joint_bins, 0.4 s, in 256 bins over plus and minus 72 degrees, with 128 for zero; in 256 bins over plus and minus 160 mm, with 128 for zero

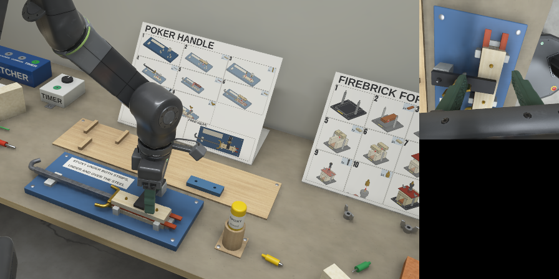R joints 60 40 99 0 41 49, 219 -410 85, 0 1 -100, -94 33 0, 64. Torso joints 472. Base. Camera -494 -298 772, 77 -24 -59, -23 -97 10

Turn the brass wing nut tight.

123 127 131 128 126 111 149 128 128 128 128
